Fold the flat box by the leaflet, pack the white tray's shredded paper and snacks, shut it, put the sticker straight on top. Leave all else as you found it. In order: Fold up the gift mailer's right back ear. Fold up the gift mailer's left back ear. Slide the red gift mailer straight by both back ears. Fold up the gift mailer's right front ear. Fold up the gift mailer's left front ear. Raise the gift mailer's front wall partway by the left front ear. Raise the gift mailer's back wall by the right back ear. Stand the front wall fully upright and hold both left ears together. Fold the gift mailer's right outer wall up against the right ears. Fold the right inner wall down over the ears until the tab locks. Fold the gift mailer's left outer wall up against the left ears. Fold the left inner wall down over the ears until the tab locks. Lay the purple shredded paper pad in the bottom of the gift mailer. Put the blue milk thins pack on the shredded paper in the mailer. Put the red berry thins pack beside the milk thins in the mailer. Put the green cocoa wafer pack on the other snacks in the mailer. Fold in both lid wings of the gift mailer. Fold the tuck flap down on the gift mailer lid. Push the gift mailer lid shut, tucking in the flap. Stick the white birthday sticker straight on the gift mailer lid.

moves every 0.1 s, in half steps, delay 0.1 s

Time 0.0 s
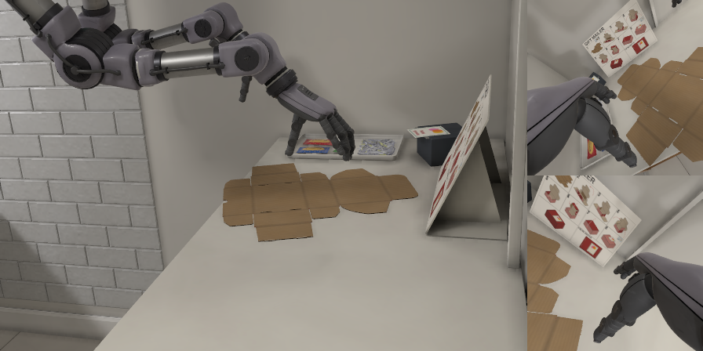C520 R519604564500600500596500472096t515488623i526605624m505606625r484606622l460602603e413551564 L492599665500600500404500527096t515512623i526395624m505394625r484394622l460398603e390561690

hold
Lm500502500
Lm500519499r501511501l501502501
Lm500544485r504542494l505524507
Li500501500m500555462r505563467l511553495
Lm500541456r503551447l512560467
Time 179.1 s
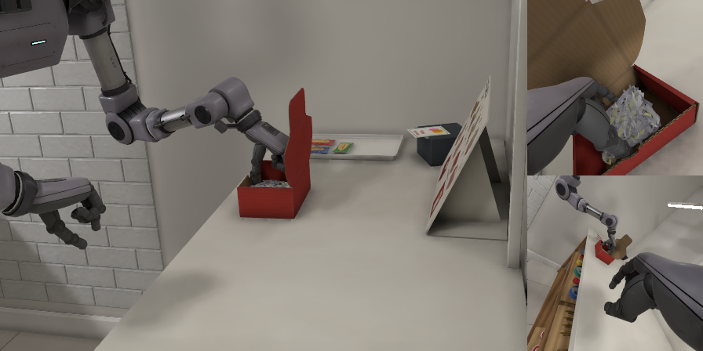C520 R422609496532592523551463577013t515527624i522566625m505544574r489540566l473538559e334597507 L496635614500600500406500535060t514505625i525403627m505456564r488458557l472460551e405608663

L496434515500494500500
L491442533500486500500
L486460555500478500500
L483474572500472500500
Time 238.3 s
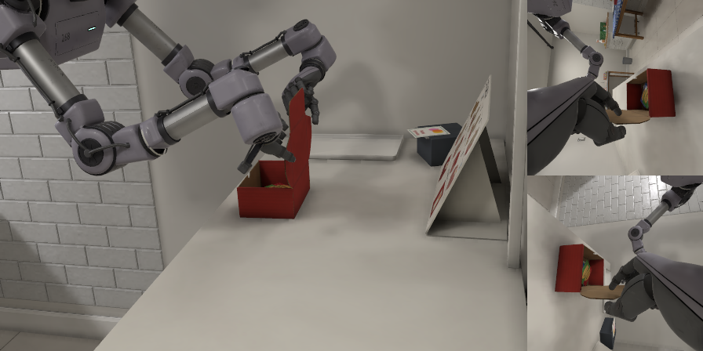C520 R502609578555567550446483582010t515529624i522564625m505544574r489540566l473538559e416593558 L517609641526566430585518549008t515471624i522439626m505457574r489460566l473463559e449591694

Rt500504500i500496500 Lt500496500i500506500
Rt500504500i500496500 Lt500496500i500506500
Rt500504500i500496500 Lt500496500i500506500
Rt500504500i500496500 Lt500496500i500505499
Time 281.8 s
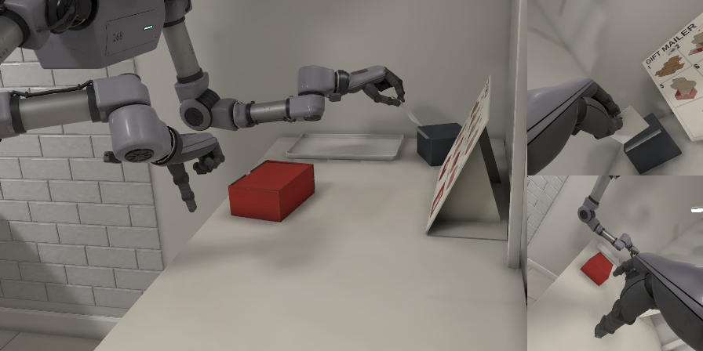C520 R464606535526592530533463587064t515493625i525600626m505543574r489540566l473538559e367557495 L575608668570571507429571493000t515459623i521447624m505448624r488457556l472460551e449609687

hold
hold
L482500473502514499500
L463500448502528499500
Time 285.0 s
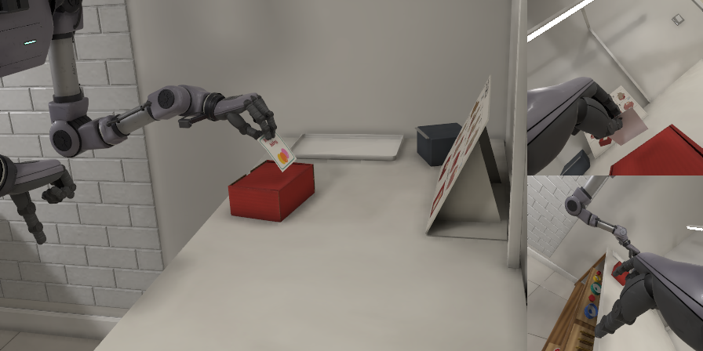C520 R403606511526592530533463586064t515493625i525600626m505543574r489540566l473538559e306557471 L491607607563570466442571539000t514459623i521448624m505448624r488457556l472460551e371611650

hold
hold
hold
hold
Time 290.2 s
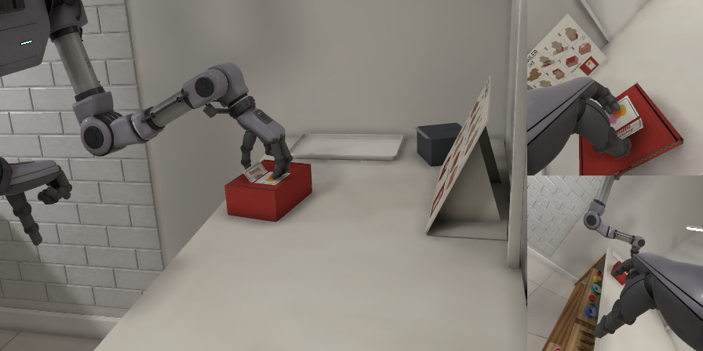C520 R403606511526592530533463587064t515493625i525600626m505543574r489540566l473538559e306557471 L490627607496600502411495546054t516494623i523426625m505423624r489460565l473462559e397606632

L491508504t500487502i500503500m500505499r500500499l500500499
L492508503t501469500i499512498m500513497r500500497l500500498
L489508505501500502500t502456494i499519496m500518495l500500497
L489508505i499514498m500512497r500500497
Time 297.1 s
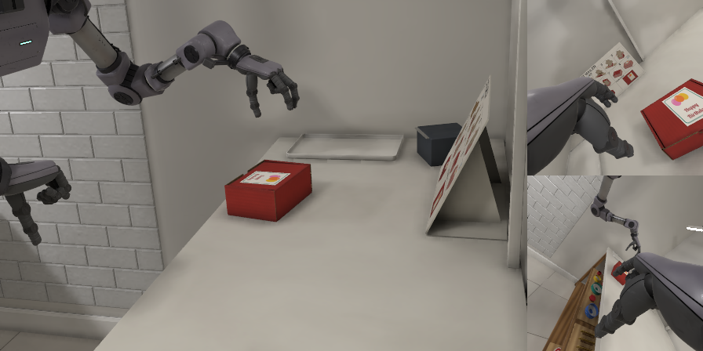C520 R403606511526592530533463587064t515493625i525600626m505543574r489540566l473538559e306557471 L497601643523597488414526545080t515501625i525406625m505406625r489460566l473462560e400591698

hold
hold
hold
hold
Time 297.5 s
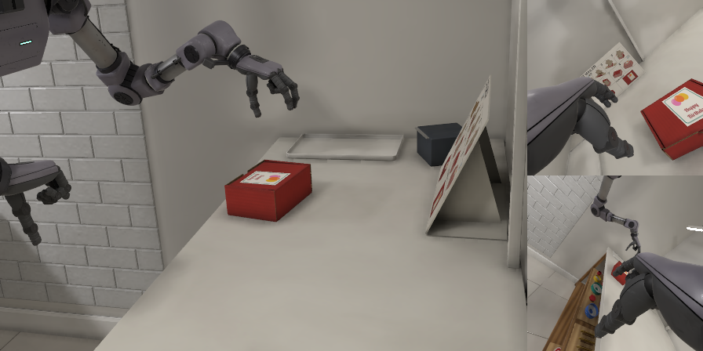C520 R403606511526592530533463587064t515493625i525600626m505543574r489540566l473538559e306557471 L497601643523597488414526545080t515501625i525406625m505406625r489460566l473462560e401591698

hold
hold
hold
hold
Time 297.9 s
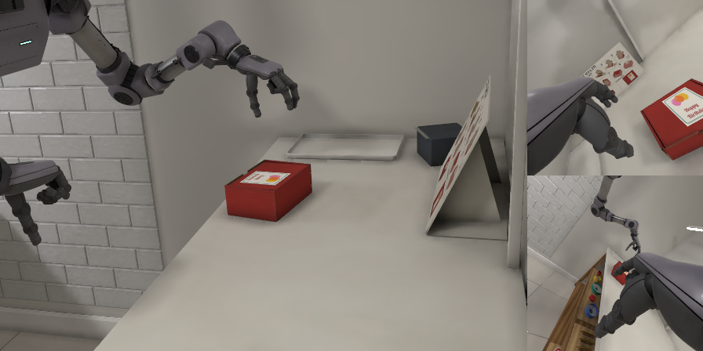C520 R403606511526592530533463587064t515493625i525600626m505543574r489540566l473538559e306557471 L497601643523597488414526545080t515501625i525406625m505406625r489460566l473462560e401591698

done
